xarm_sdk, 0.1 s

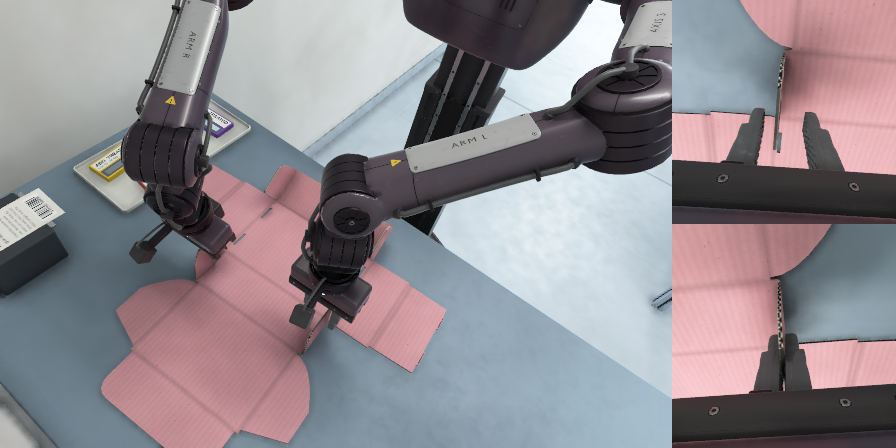R 544 -200 46, -21 1 -98, -3 -100 0, 2. L 541 27 62, 1 0 -100, -3 -100 0, 34. Base. Camera 852 140 732, -57 -23 -79, -52 84 13
right.set_servo_cartesian([544.4, -199.8, 45.9, -179.7, 12.3, -1.4])
right.set_gripper_position(17)
left.set_servo_cartesian([540.6, 26.7, 62.5, 179.8, -0.3, -1.5])
left.set_gripper_position(266)
base.move(0.0, 0.0, 0.0)

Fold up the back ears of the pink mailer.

right.set_servo_cartesian([543.1, -199.8, 46.5, -179.9, 10.7, -1.4])
right.set_gripper_position(0)
left.set_servo_cartesian([539.2, 26.8, 61.5, 179.8, 0.0, -1.5])
